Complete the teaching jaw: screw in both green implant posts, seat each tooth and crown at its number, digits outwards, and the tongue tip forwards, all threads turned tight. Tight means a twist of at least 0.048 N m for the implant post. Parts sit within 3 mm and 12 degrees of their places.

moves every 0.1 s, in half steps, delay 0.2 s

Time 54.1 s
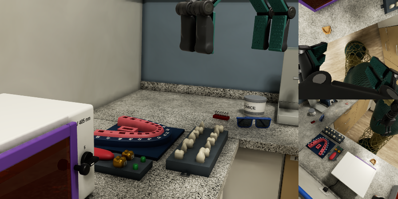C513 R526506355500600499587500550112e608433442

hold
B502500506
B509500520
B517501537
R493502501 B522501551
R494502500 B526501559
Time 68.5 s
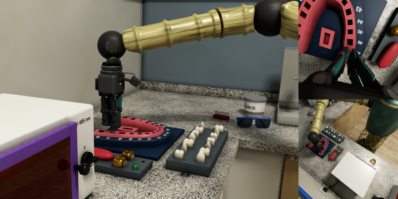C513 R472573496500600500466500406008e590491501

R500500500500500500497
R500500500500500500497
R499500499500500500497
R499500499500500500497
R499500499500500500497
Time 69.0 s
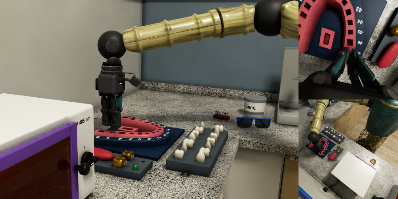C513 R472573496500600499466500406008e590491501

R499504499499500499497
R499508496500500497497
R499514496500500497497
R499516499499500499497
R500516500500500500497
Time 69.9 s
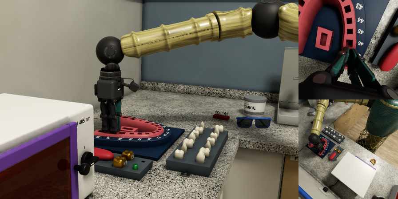C513 R472578495502600499466499406008e588493500

R499504499500546500500e491452484
R499504499500592500500e475404463
R499504499500608500497
R499504499500608500500
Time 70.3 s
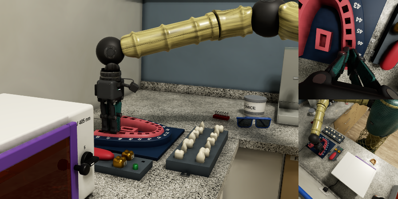C513 R472578495501600498453499412008e587489499

R499504499499606499500
R499504499499604499500
R499504499499604499500e490472482
R499504499500606500500
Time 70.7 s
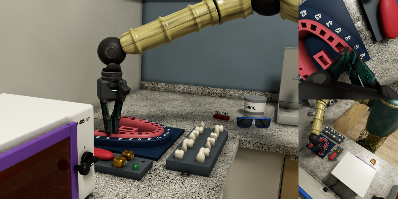C513 R472578495500600498404499472008e584476493

R499504499500606500500e486470478
R499504499499606499500
R497506497499606499500
R497506497500608500500e479468471
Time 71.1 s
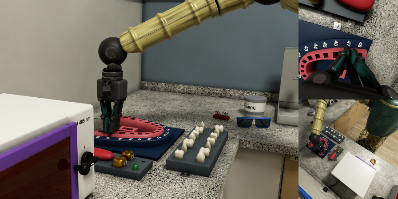C513 R472578495498600499413499549008e581468489

R499506499500610500500
R499506499497610500500
R499506499497610500500
R499506499500610500500e470472457
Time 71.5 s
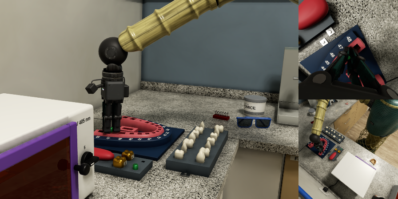C513 R472578495498600501476499597008e577461482

R499506499500610500500
R499506499499610499500
R499508499499610499500
R499508499500612500500e463480450
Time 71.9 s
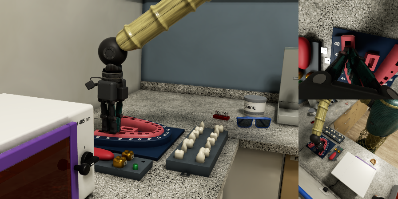C513 R472578495498600502556500583008e571454473

R500508500500610500500
R500508500499610499500
R500508500499606499500
R500508500501598499500e466496453
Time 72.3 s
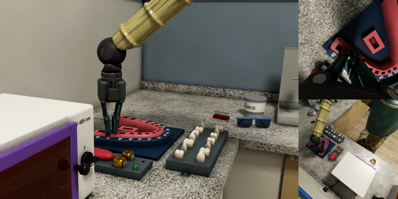C513 R472577495500600502599500514008e563448462

R500508500501596499500e474500465
R501508499500602500500e472502463
R501508499500592500500
R501508499500554497500
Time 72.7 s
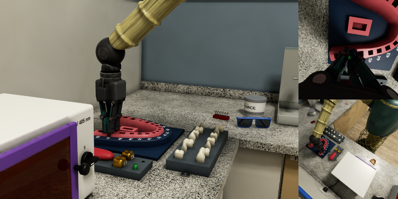C513 R472577495501600501581500441008e557447452

hold
R503508500500502500500
hold
hold
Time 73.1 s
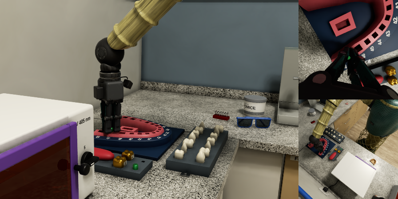C513 R472577495502600501548500412008e553447446

R501508499499498499511
hold
hold
hold
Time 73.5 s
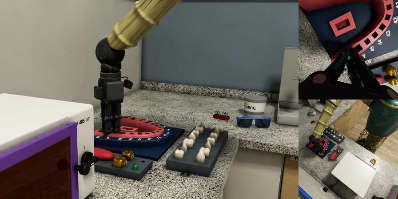C513 R472578495502600501548500412014e553447446

R500504500500486500500
R500504500500446500500
R501504499500410500500
R500504497501394499500e531508553
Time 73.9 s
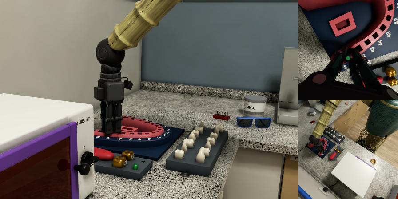C513 R472578495501600501551500414019e553447447

R500504497501390499500
R499504499500390500500
R500502500500392500500
R500502500500392500500e535520557
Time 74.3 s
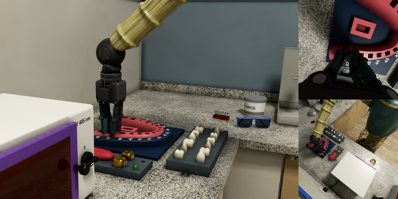C513 R472578495501600502595500470019e560448457

R500502500500392500500
R499502501500394500500
R497502500501394501500e534528550
R497500500501392501500
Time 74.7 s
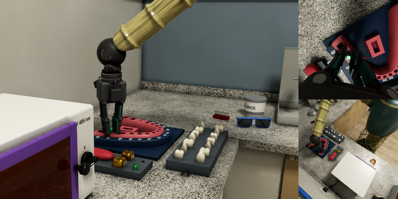C513 R472578495500600502587499549019e567451468

R499500501501392501500
R500500500501394501500e530534546
R499500499500394500500
R500500500500394500500
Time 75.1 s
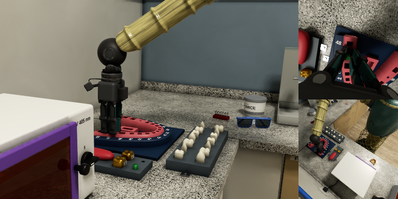C513 R472578495499600501525499597019e574457478

R500500500499394501500e524538535
R501500499501394501500
R500500500501394501500e517536528
R499500499500394500500
